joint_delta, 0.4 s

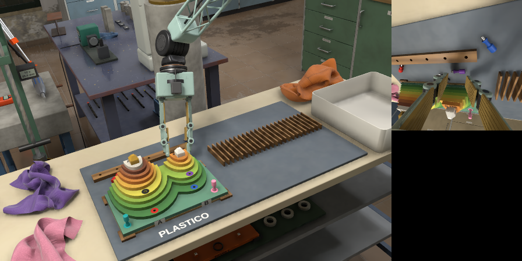R joints -10 69 66 32 66 29, 887 319 57, -34 43 -83, -64 -76 -13, 51. Torso joints 240. Camera 116 1029 751, 59 -62 -52, -75 -65 -9

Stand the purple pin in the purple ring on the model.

R536483592655440481499
